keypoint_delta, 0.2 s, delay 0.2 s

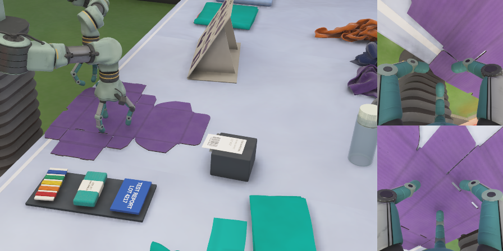R -223 825 1403, 0 100 0, -100 0 -3, 84, tips 0 -50 146, 44 25 146, -44 25 147. L -332 831 1675, -3 99 -13, 84 -4 -54, 46, tips 0 31 133, 27 -15 133, -26 -15 133. Base. Camera 1656, 1 51 86, 100 -3 0

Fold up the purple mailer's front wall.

R499518500505500501496500500t500501500i500500500m500500500 L500500500496500503504499498t500500500i500500500m500500500 B500500500
